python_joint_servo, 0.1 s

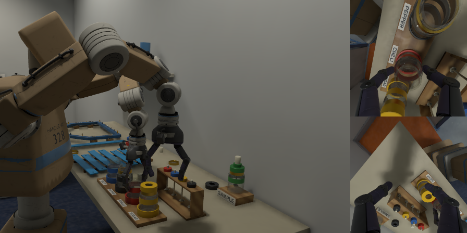R joints 133 10 -129 91 -60 41 10, 426 -172 191, 0 0 -100, -92 38 0, 72, tips 0 -44 146, 0 44 146. L joints 113 -6 -113 95 -63 20 57, 342 34 77, -1 -1 -100, 70 71 -1, 59, tips 0 37 146, 0 -38 146. Torso joints 486. Base. Camera 324 -1067 527, 13 97 -18, 99 -13 4
right.servo_j([2.327, 0.171, -2.250, 1.582, -1.040, 0.708, 0.176])
right.gripper.move(0.072)
right.move_thumb(0.000, -0.044, 0.146)
right.move_index(0.000, 0.044, 0.146)
left.servo_j([1.978, -0.100, -1.970, 1.662, -1.093, 0.347, 0.991])
left.gripper.move(0.059)
left.move_thumb(0.000, 0.037, 0.146)
left.move_index(0.000, -0.038, 0.146)
torso.move(0.486)
base.move(0.000, 0.000, 0.000)

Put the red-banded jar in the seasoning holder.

right.servo_j([2.328, 0.172, -2.249, 1.583, -1.040, 0.708, 0.177])
left.servo_j([2.014, -0.092, -1.944, 1.665, -1.113, 0.383, 0.990])
left.gripper.move(0.070)
left.move_thumb(0.000, 0.045, 0.146)
left.move_index(0.000, -0.044, 0.146)
